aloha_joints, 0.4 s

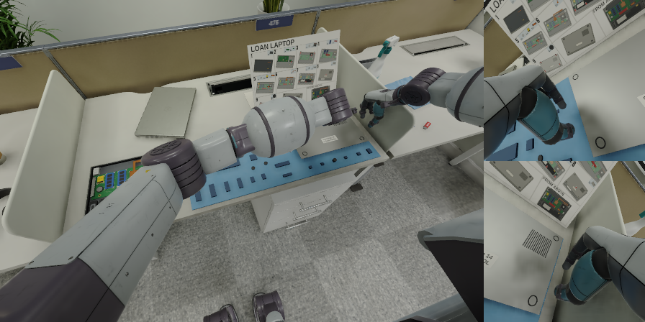R joints 81 87 -87 94 63 -34 28, 597 -694 824, -9 -12 -99, 99 -11 -8, 20, tips 21 30 154, 23 86 155, 9 54 93. L joints 79 -14 -84 74 22 -100 86, 602 -360 821, -9 10 -99, -99 -14 8, 20, tips 21 -30 153, 22 -86 155, 9 -54 93. Torso joints 485. Base. Head -17 58. Camera 179 -21 1435, 51 -15 -85, -29 -96 0
[1.371, -0.246, -1.460, 1.296, 0.377, -1.753, 1.509, 0.17, 0.021, -0.030, 0.153, 0.022, -0.086, 0.155, 0.009, -0.054, 0.093, 1.418, 1.523, -1.513, 1.634, 1.093, -0.594, 0.481, 0.17, 0.021, 0.030, 0.154, 0.023, 0.086, 0.155, 0.009, 0.054, 0.093, 0.485, 0.000, 0.000, 0.000, -0.290, 1.009]

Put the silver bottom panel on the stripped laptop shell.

[1.380, -0.249, -1.495, 1.277, 0.403, -1.719, 1.538, 0.16, 0.022, -0.030, 0.153, 0.022, -0.086, 0.154, 0.009, -0.054, 0.093, 1.404, 1.509, -1.525, 1.608, 1.078, -0.569, 0.488, 0.17, 0.021, 0.030, 0.154, 0.022, 0.086, 0.155, 0.008, 0.054, 0.093, 0.485, 0.000, 0.000, 0.000, -0.289, 1.009]
